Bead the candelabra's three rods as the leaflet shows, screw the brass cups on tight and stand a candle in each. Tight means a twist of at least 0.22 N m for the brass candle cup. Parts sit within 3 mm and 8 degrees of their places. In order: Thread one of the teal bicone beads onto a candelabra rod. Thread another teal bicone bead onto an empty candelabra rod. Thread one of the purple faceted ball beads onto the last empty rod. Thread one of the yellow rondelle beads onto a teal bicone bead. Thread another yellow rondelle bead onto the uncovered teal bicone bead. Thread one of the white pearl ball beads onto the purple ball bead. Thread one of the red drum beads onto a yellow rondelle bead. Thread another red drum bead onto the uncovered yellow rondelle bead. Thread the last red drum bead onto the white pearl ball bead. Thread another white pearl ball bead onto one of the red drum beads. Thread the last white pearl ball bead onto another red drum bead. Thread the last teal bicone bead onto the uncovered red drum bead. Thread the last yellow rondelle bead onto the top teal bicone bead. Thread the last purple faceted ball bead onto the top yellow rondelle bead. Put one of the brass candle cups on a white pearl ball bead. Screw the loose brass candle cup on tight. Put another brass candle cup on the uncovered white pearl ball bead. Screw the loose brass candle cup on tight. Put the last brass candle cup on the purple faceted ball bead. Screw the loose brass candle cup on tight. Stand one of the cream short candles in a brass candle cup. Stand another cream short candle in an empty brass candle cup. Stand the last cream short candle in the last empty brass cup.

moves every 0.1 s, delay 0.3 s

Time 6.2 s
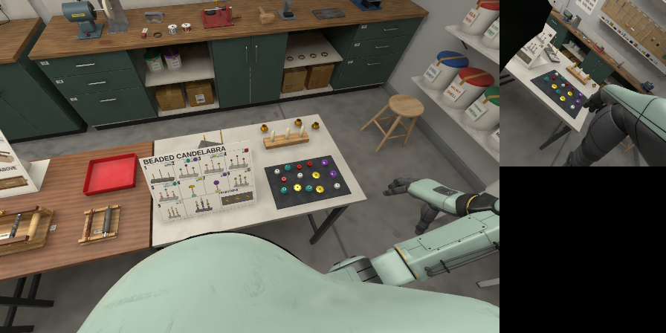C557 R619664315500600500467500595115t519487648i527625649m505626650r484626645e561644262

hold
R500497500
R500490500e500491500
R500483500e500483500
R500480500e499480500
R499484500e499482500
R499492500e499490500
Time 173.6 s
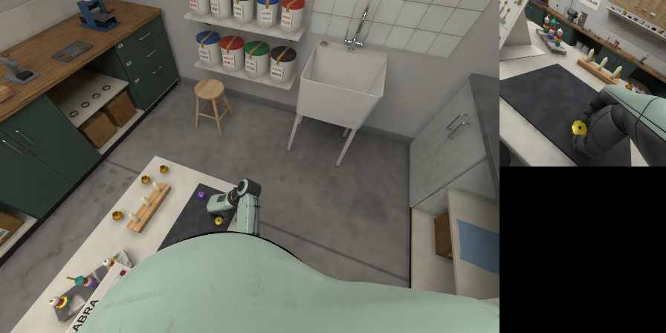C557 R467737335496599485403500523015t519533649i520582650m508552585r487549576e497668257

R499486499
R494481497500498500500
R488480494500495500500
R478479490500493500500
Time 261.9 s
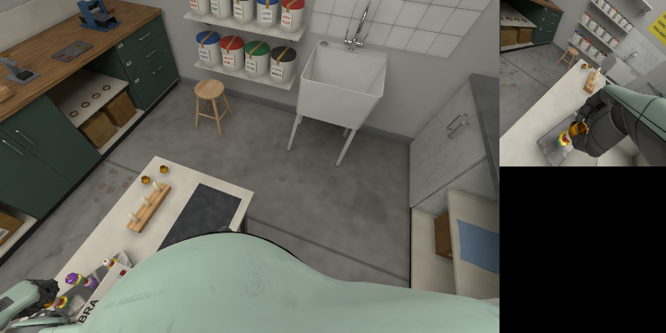C557 R339706257500600500542500591024t519533649i531576650m508576650r486552568e412624234

R500499500t500494500i500506500r500498506
Rt500496500r500497508
Rt500500501r500498508
Rt500501500r500499505
R500500500500495500500r500500503
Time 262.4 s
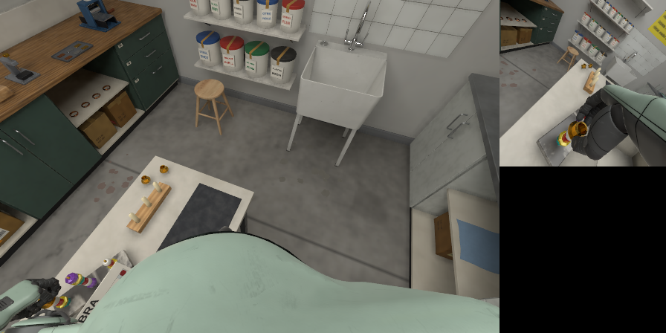C557 R339706258500600500542500591034t519528648i531582650m508582650r487551570e412624234

R500500500500488500500t500501500r500500502
R501501500500485500500
R501500500500485500500
R501500500500485500500
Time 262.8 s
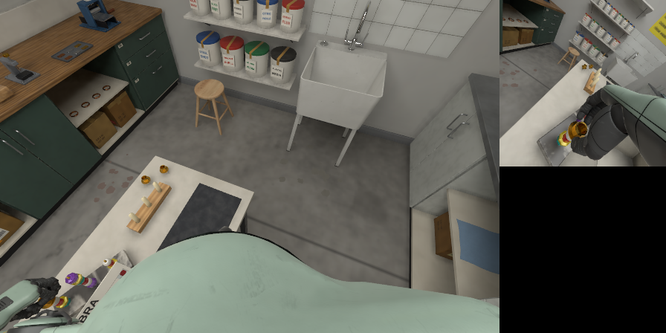C557 R339706258500600500539500592036t519528649i531583650m508583650r487548578e414626234

R500500500501484501500
R500500500500480501500
R500500500500473500500
R501500501500469500500
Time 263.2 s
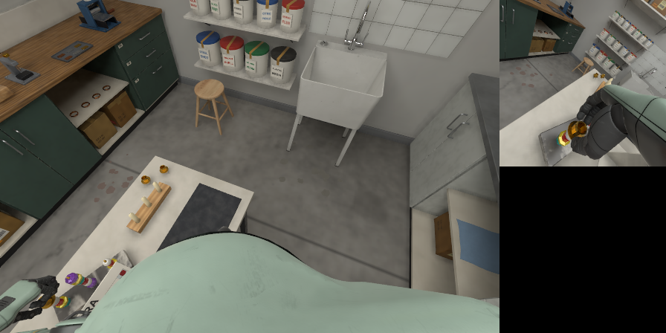C557 R339706257501600500513500599036t519529649i531583650m508583650r487548580e425640234

R501500501500467501500
R501500500500465501500
R500501500500464501500
R500501500499466501500
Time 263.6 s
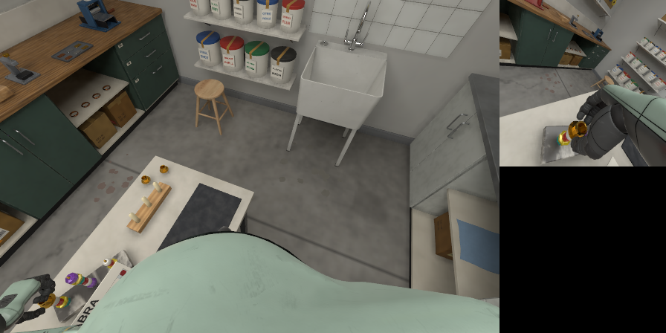C557 R339706257501600500477500597036t519529649i531583650m508583650r487548580e435648236

R500500500499468501500
R500500500500469501500
R500500500499470501500
R500500500499471500500
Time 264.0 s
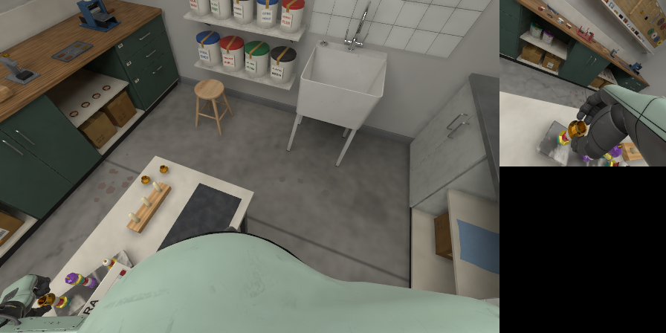C557 R339706257501600500430500572036t519529649i531583650m508583650r487548580e448657240

R500500501499471500500
R499501501499471501500
R499501500499471500500
R500500500499471500500
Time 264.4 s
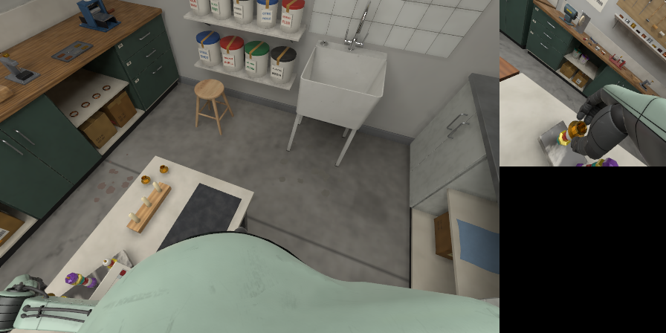C557 R339706257501600501405500532036t519529649i531583650m508583650r487548580e454660244

R500500501499471500500
R500500500499470500500
R499500500498468500500
R499499500498467499500t500503500i500497500m500498500
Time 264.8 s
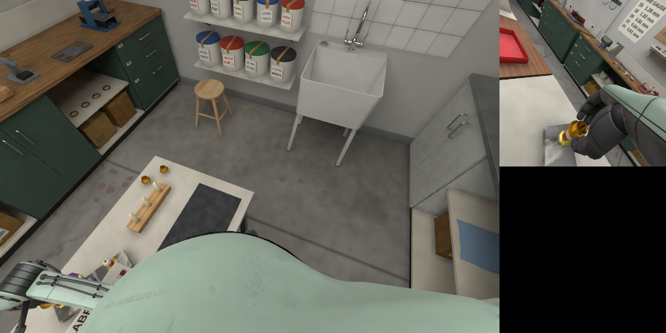C557 R339706258500600501401500487036t519529649i531583650m508583650r487548580e452659249

R499499501499466499500t500505500i500495500m500494500
R500500500499465499500t500505500i500495500m500495500
R500499500499473499500t500505500i500495500m500495500
R500498500499488500500t500505500i500495500m500495500
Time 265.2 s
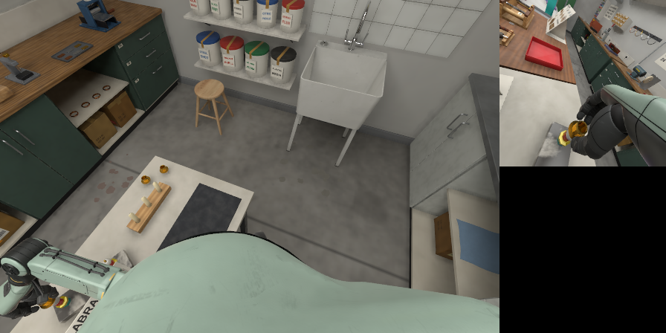C557 R339706258500600500419500442034t519529649i531583650m508583650r487548580e443653256

Rt500501500i500499500m500499500
Rt500504498i499498499m500499499r500500499
Rt501508497i499496498m500497498r500500496
R500500500
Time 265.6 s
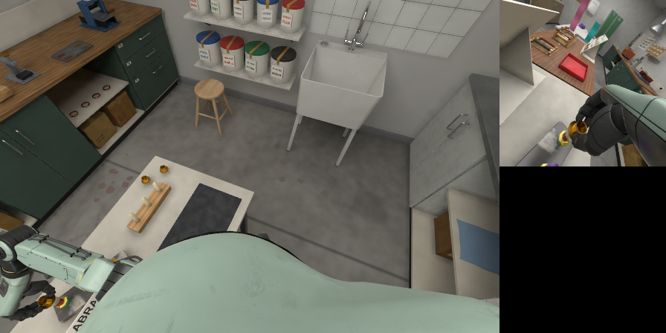C557 R339706258500600500446500416023t520534649i531577650m508577650r487548580e434645260

R500500500500508499500t501506499i500497499r500500496
R500499500500523499500r500500497
R501499500500533500500r500500497
R501499500501534501500t500507498r500501497
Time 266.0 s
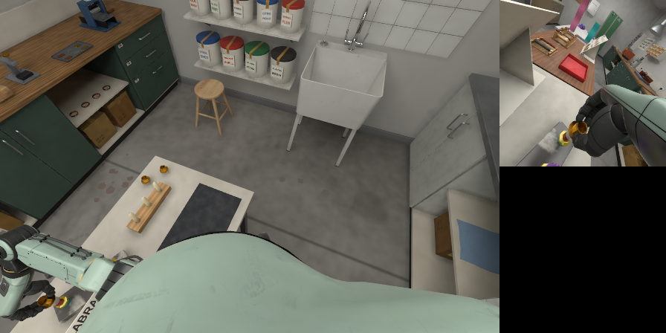C557 R339706258500600500446500416022t519535648i531576650m509577650r487549576e433644261

R500500500501533500500t501508498i499496499r500501497
R500500500500532500500t501508498m499495498r500501497
R500499500500531501500r500501497
R500499500501530501500t501509498i499495499
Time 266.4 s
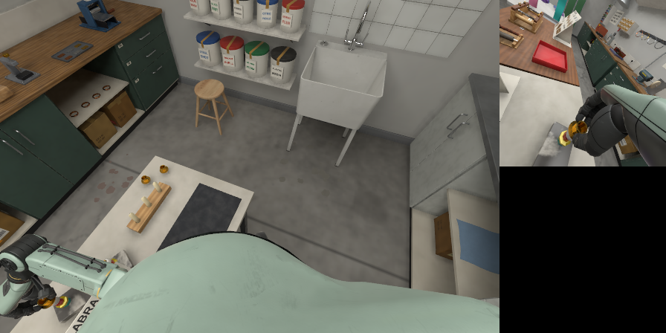C557 R339706258500600500416500446022t519536648i531577650m509577650r487549572e444653255

R500500500501529500500r500501498
R500500500500529500500
R500500500500529500500
R500500500501529500500
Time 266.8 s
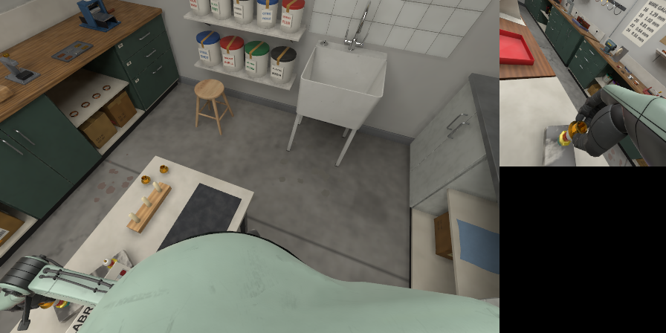C557 R339706258500600499400500492022t519536648i531576650m508576649r487550569e453659249

R500500500501530500500
R500500500500530499500
R500500500500531499500
R500500501501532499500
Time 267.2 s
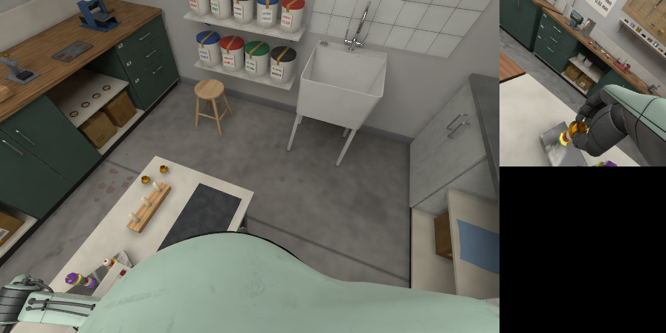C557 R339706258500600499407500536021t519535648i531576650m508576649r486551567e454660244

R500500500501533500500
R500500500500534500500
R500500501500535499500
R500500501500534499500
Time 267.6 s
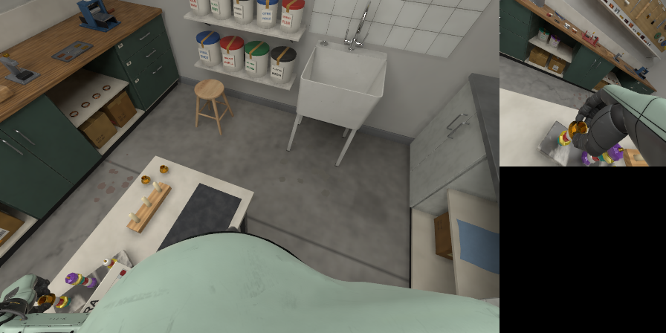C557 R339706258500600500434500575021t519535648i531576650m508576649r486551567e448657240

R500500500500534499500
R501500501500529499500
R501500501500522499500
R500500501500518499500
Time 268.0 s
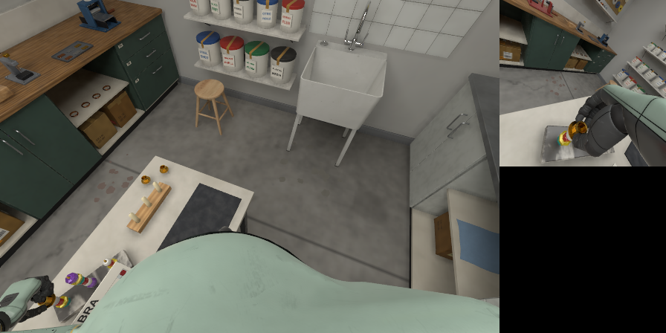C556 R339706257499600500482500598021t519535648i531576650m508576649r486551567e435648236

R501500501500516499500
R501500501500516500500
R501500501499516500500
R501500501499512499500t501505499i499498500m500499500
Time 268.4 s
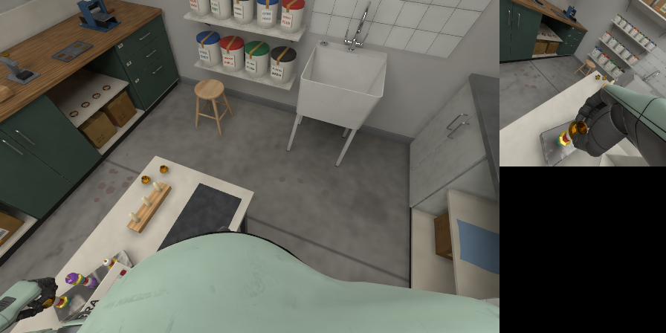C557 R339706257500600500519500598021t519535648i531575650m508576649r486551567e422636234

R501500501500506499500t500501500i500501500m500499500
Rt500499500m500501500
R501500500i500501500
Ri500501500m500502500
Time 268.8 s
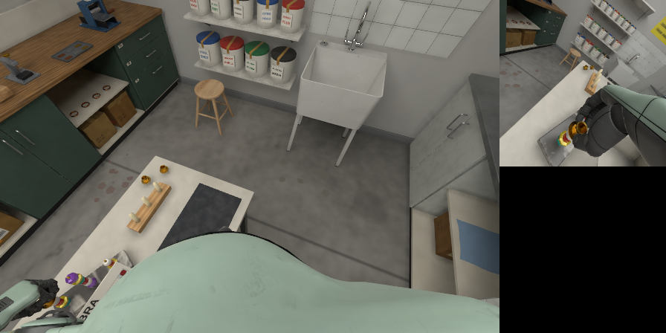C557 R339706257500600500541500591022t518534649i531575650m508576649r486551567e412623234

Rt500500499i500502500m500502500
Rt500496500i500505500m500505500r500500501
Rt501495500i500506500m500505500r500498506
Rr500497508
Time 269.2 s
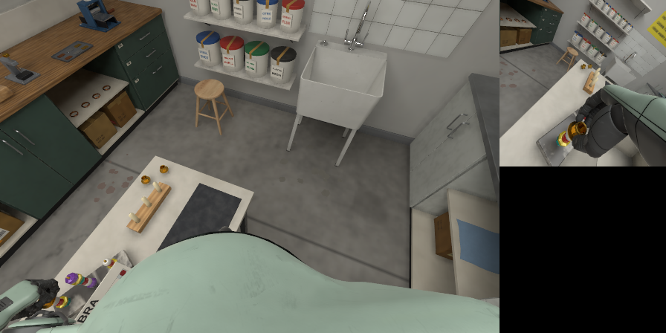C557 R339706257500600500542500591025t519532649i531577650m508577649r486551567e411623234

Rt501499500m500502501r500498508
Rr500500506
R500500500500496500500t500501500
R500500500500490500500r500500502
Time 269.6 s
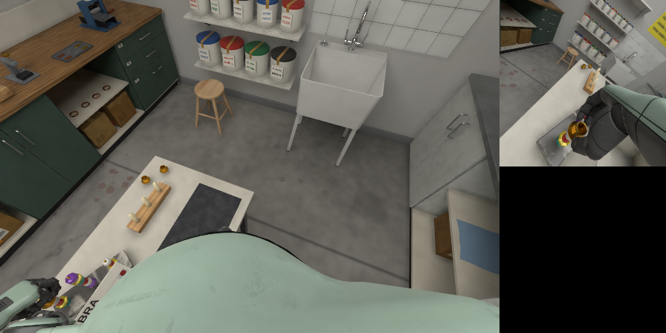C557 R339706257500600500542500591035t519528649i531583650m508582649r487549573e412623234

R501501500500486500500r500500501
R501500500500484500500
R501500500500484501500
R500500500500485501500
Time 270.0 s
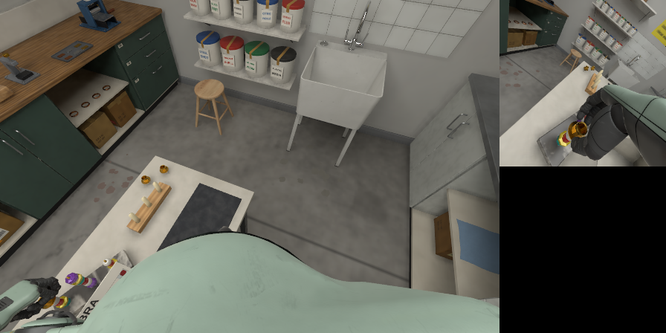C557 R339706257500600500535500594036t519528649i531583650m508583650r487549579e415628234

R500500500500483500500
R500500501500476500500
R501501501500470500500
R501500501500468501500
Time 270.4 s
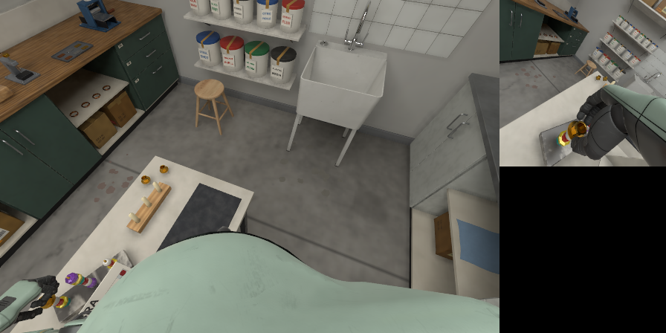C557 R339706257500600500512500599036t520529649i531583650m508583650r487549579e425639234

R501500501500467501500
R500500500500466501500
R500500500499466501500
R500501500499467501500
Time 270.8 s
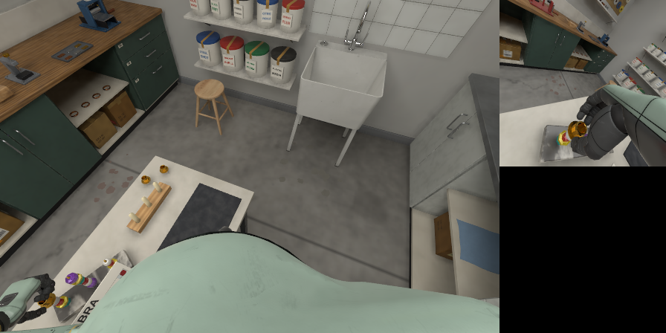C557 R339706258501600500469500595036t520529649i531583650m508583650r487549579e438650236

R500501501500469501500
R500500501500470501500
R500500500499470500500
R499500500499470500500
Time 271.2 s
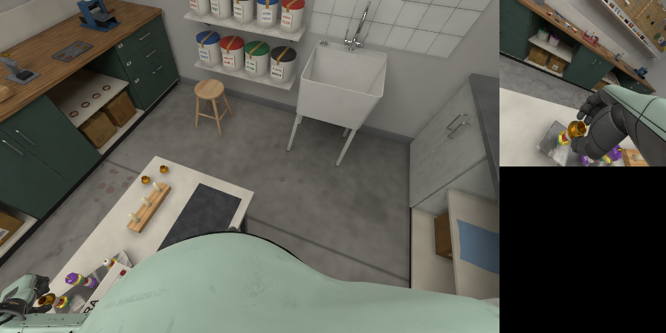C557 R339706258501600500426500567036t520529649i531583650m508583650r487549579e450658241

R499501500499471500500
R500501501499471500500
R500500501498471500500
R500500500498471500500
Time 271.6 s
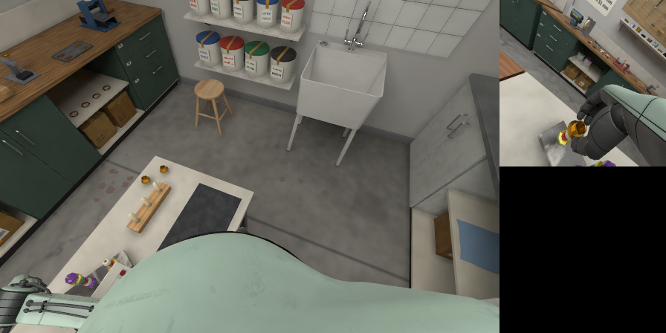C557 R339706258501600501403500526036t520529649i531583650m508583650r487549579e454660245

R499499500499473500500
R499500500499483500500
hold
R501500499499499500500
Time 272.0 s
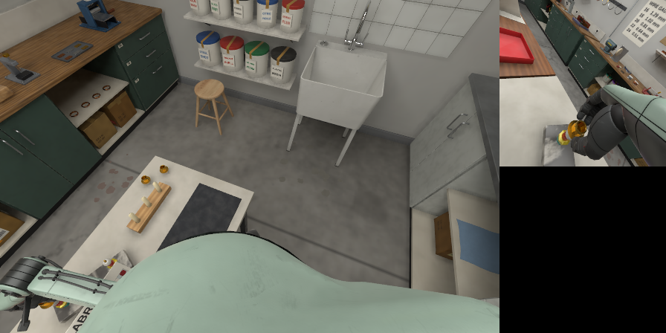C557 R339706258500600501402500481036t520529649i531583650m508583650r487549579e451658250

Rt500502500i500499500m500498500
R500500500t500505500i500495500m500495500
Rm500495500
Rt500504500i500495500m500495500
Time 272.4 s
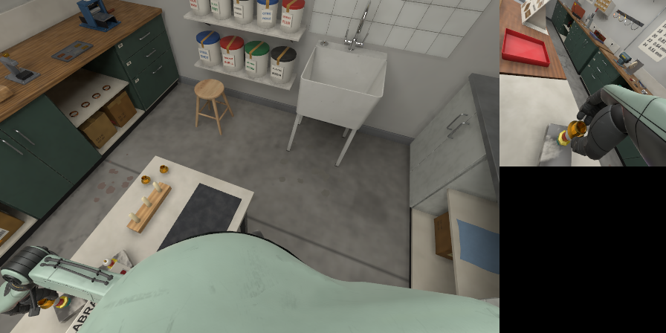C557 R339706258500600500406500466036t520529649i531583650m508583650r487549579e449657252

Rt500504500i500495500m500495500
Rt500501500i500495500m500495500
Rt500499500i499500500m500494500
Rt500505499i499497499m500497499
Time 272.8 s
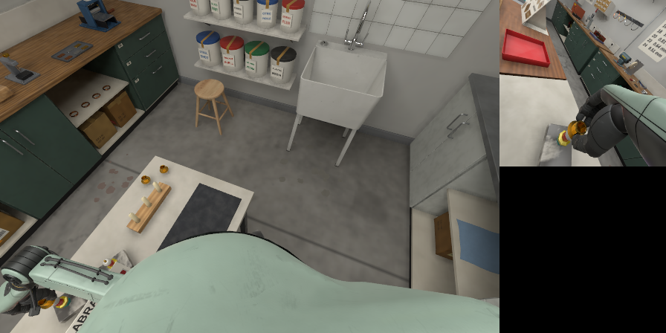C557 R339706258500600500406500466026t520533649i531578650m508578650r487549579e449656252

Rt501517496i499492498m500494497r500500497
Rt502526492i499488496m500490494
Rt502520494i499491497m500492496r500500496
Rt502520494i498489497m499491496r500500497
Rr500500497
